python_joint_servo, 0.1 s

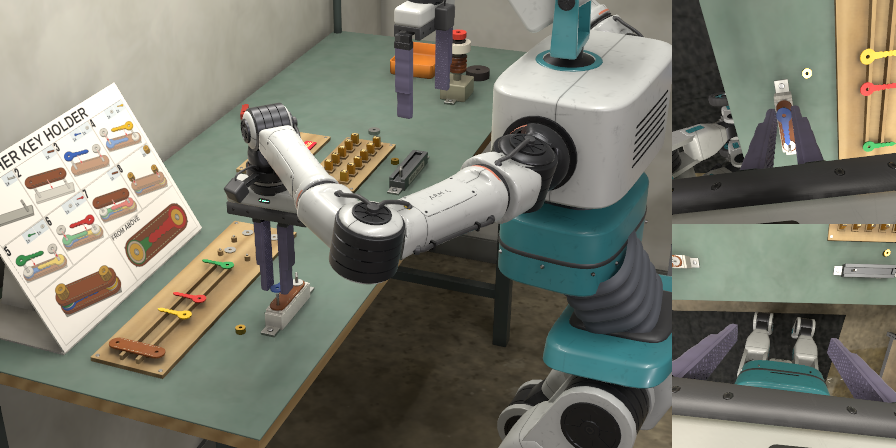R joints 130 9 -84 93 -50 98 -90, 304 27 266, 0 0 -100, 0 -100 0, 128. L joints 103 79 -93 115 -83 98 -46, 378 380 73, 0 0 -100, 99 12 0, 21. Torso joints 297. Base. Camera -460 1591 963, 45 -75 -47, -86 -50 -3
right.servo_j([2.262, 0.151, -1.467, 1.629, -0.869, 1.709, -1.575])
right.gripper.move(0.128)
left.servo_j([1.806, 1.372, -1.630, 2.007, -1.456, 1.711, -0.804])
left.gripper.move(0.021)
torso.move(0.297)
base.move(0.000, 0.000, 0.000)

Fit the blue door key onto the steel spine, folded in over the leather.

left.servo_j([1.796, 1.382, -1.633, 2.014, -1.466, 1.692, -0.801])
left.gripper.move(0.015)
